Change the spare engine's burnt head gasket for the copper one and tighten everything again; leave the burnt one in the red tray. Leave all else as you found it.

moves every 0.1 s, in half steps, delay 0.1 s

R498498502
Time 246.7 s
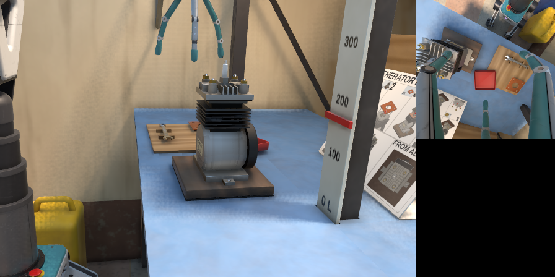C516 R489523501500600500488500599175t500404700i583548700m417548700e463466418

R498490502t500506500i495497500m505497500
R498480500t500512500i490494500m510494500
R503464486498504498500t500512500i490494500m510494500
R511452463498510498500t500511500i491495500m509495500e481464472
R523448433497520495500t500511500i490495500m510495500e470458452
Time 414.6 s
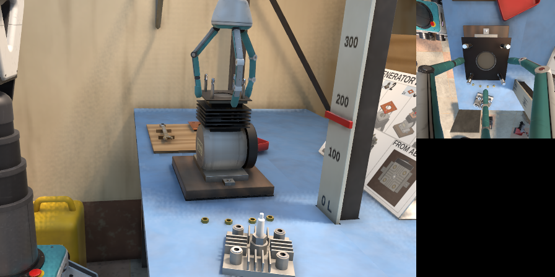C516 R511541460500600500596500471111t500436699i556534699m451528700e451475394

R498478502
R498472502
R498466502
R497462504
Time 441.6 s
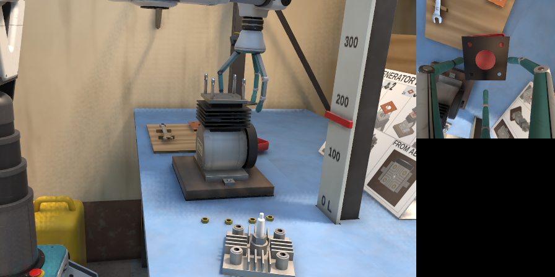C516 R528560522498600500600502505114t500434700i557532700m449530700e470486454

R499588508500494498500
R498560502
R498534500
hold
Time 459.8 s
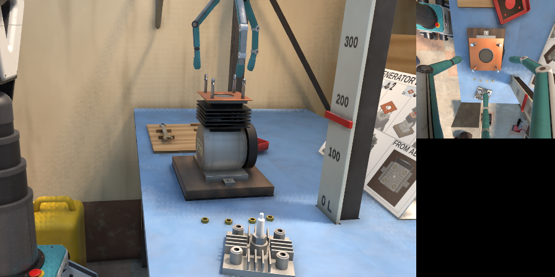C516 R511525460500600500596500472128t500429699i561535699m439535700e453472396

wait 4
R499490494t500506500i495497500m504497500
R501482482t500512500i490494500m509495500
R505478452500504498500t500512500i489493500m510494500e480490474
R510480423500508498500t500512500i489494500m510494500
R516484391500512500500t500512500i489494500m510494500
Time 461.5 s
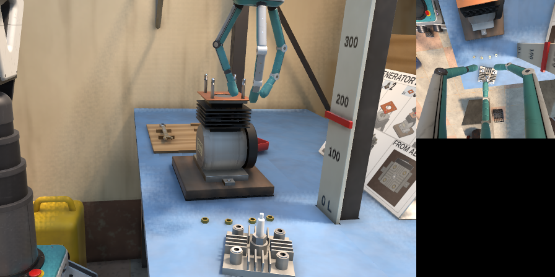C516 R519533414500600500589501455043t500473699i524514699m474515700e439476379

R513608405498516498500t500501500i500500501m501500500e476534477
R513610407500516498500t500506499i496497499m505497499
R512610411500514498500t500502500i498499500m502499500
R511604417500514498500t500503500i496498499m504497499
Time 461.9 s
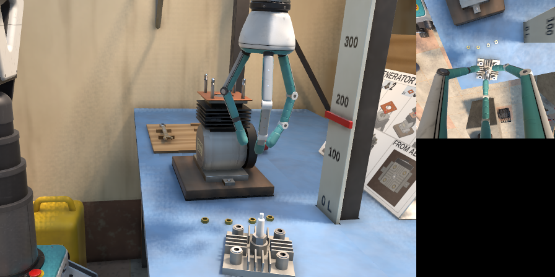C516 R521551398500600501585501447033t500478699i520511699m480512699e435482376

R509594428498512498500t500499500i500500501m499500500
R505574452498510498500t500499500
R501552474
R500530490
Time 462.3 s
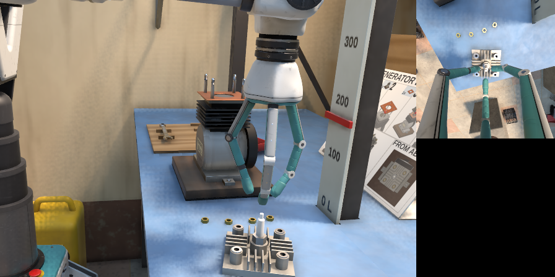C516 R523567387500600500581500442032t500478699i519511700m480511699e434487375

hold
hold
hold
hold
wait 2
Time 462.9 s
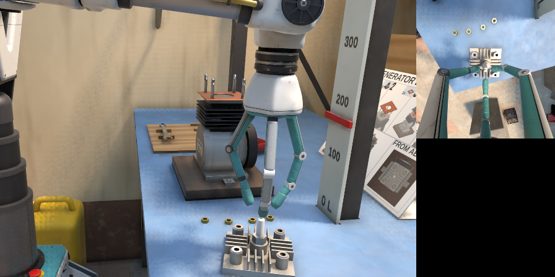C516 R523570386500600500581500441032t500477699i519511700m480511699e434489375

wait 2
R497504504
R497514504
R497534504500500502500
R497550504
R497558504
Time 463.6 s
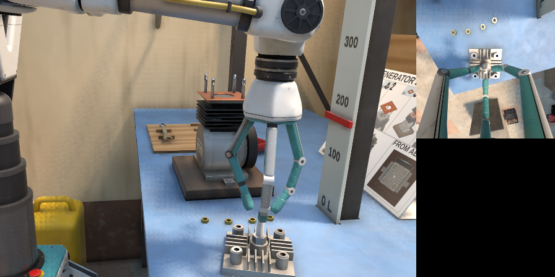C516 R523573386500600500581500441032t500477699i519511700m480511699e434490375

R497554504
R498542502
R498528502
R498516502
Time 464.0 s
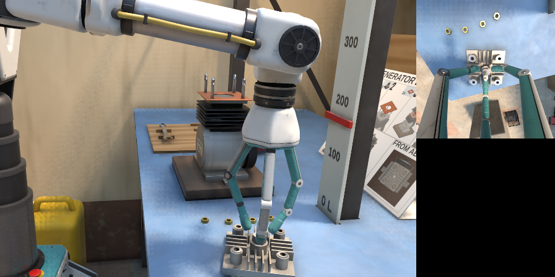C516 R523582387499600500581501441032t500477699i519511700m480511699e435494376

hold
hold
Rt500502500i497498499m502499500
Rt500508500i495497499m507497500
Rt500510500m509495500
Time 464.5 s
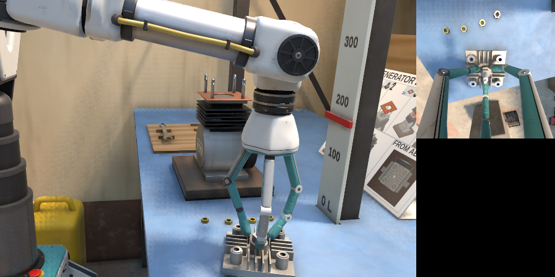C516 R523584387499600500581500441031t500478699i519511700m481511699e435494376

Rt500504500i496498500m504498500
Rt500503500i497498500m499500500
Rt500499500i497498501
Rt500505498i494497498m507496497
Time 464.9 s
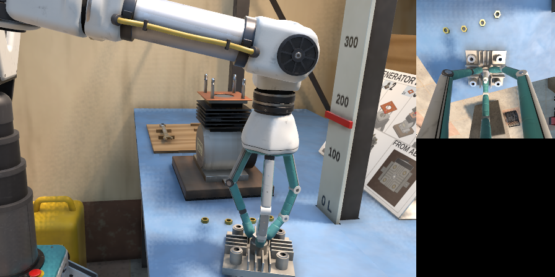C516 R523584387500600500581500441019t500485699i513508699m485509699e435494376

Rt500515494i483490492m520488492
Rt500519493i478487489m525486490
Rt500521492i475485488m527484488
Rt500524490i471483485m531482485
Ri470483485m532482485
Rt500525490i470483484m532481484
Ri469482483m533481483
Rt500526490i468481483m534480483
Rt500526489i467481482m535480482
Rt500527488m536479481
Rt500528488i466480481
Ri465479481m538478480
R498492502t500529487i463479479m539477478
Rt500530487i463478479
Ri462478478m540477477
Rt500531486i461477477m541476476
Rt500532486m542476476
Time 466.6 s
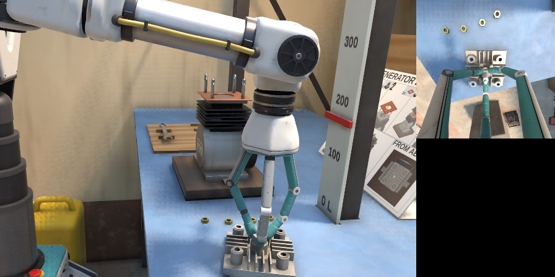C516 R523584386499600500581500441013t500488698i511506698m488508698e435494376

Rt500533485i459476476m543475475
Ri459476475
R497492504
R497490504
R497486504
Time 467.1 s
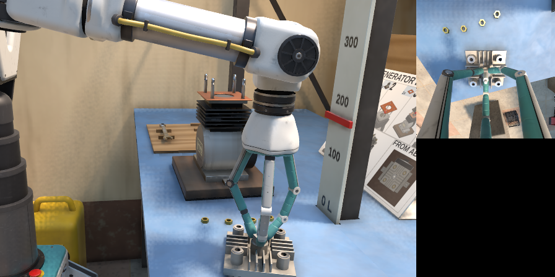C516 R523584386500600500581500441013t500488698i511506698m488508698e435494376

R498482502
R496478501
R496474501
R495472503
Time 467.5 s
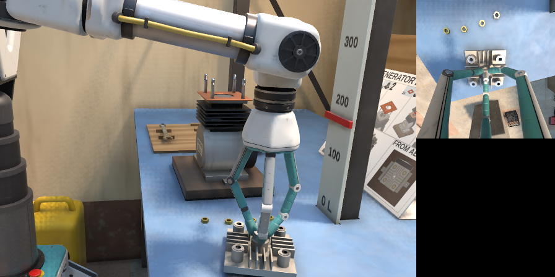C516 R523582386500600500581500441013t500488698i511506698m488508698e435494376

R497472504
R498476502
hold
hold
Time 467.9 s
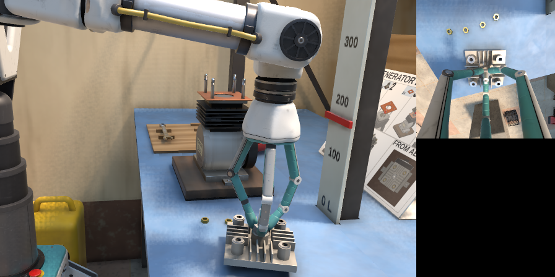C516 R523579387500600500581500441013t500488698i511506698m488508698e435492376

hold
hold
R497486508t500532485m543474474
R495476513
R494458523500498500500
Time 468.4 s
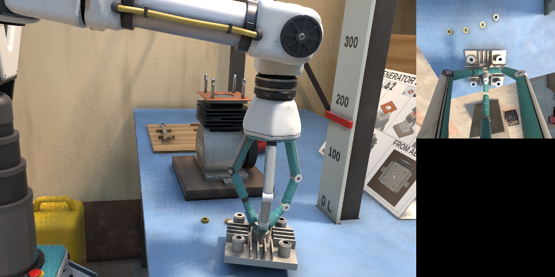C516 R523578387499600500581500441013t500488698i511506698m488508698e435492376

R490440533500496500500
R487418546500492500500t500533485i458476475m544473473
R485400558498490500500
R486386567498490500500e504460503
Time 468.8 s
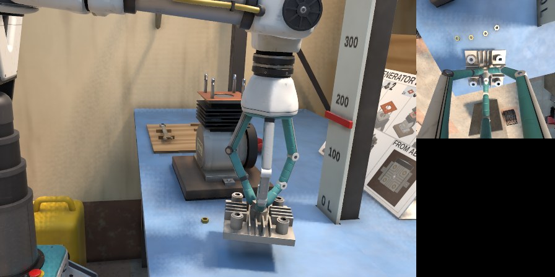C516 R522569392500600500583500444013t500488698i511506698m488508698e434490375

R485378570498490500500e505458505
R485374572500490500500e510458510
R485374572500490500500e516460515
R485374572500490500500
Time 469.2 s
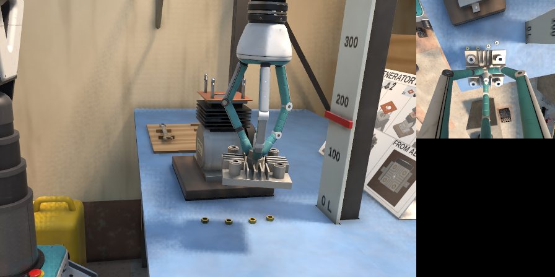C516 R520551403500600499586499448013t500488698i511506698m488508698e435483375

R483374572500488500500t501532486
R484374574500488500500
R484376576500488500500
R480388588498490500500
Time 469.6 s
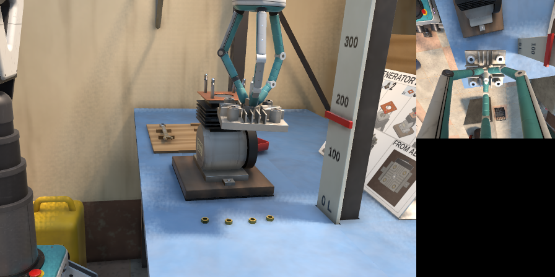C516 R518531414501600499589499454013t500488698i511506698m488508698e437476378

R478402600498490500500
R475424615498490500500
R475446626500488500500
R473468633500488500500t501531486i459477475m543474473
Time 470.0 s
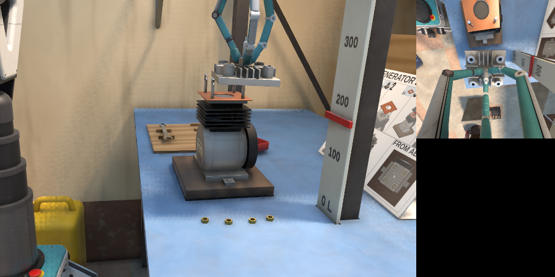C516 R516517430501600499591498459013t500488698i511506698m488508698e443470384

R473486637500488500500
R471496635498490500500e541488554
R472502629500490500500t501532486i458476475m544473473e539488554
R475504613500492500500
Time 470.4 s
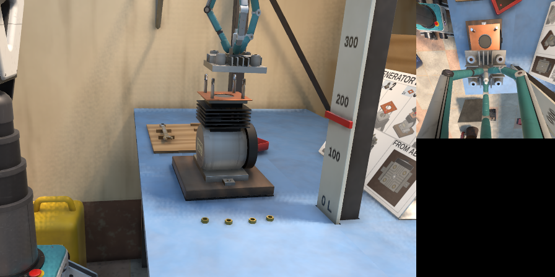C516 R512515452501600498594498465013t500488698i511506698m488508698e449468393

R479506594500492500500
R484508564
R489510539
R493508517
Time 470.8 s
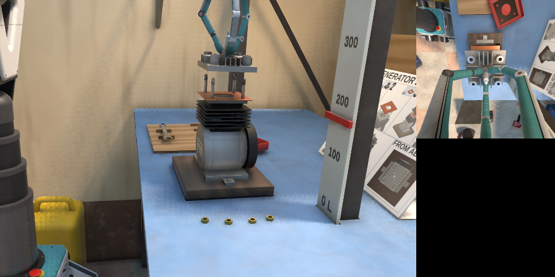C516 R509517467501600498595498469013t500488698i511506698m488508698e455467401

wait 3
Ri459477476
hold
hold
Rt501531487m543473473
hold
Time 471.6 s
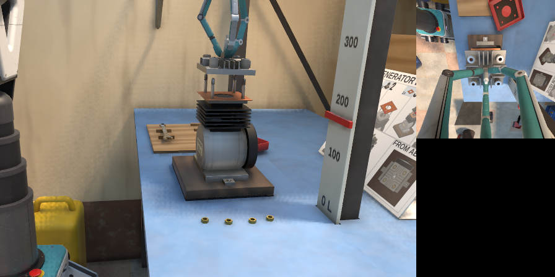C516 R509518468501600498595498469013t500488698i511506698m488508698e455468401

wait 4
R495496503
hold
hold
R498494502
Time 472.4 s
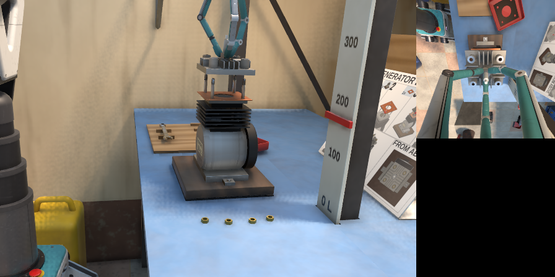C516 R509519468501600498595498469013t500488698i511506698m488507698e455468401

hold
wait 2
R498498502500500498500
R498500502500498498500
R496502499
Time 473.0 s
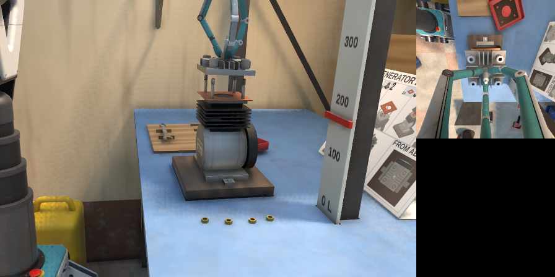C516 R509519468501600498595498469013t500488698i511506698m488507698e455468401

R496502499500498498500
R496500501
R498500502
R498500502t501531487m544473472
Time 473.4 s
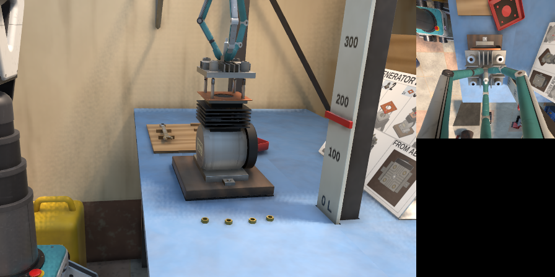C516 R509520468502600498595497470013t500488698i511506698m488507698e455469400

R498502502
R498504502
R498504502
R495504503
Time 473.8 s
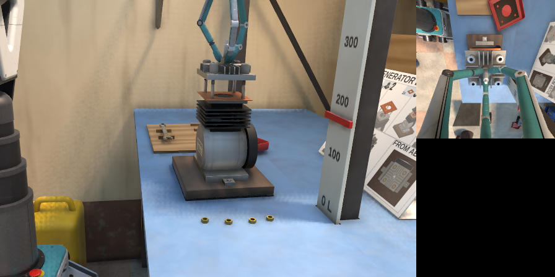C516 R509521467502600499595497470013t500488698i511506698m488507698e455469400

R495506503
R495508503
R498508502
R498508502
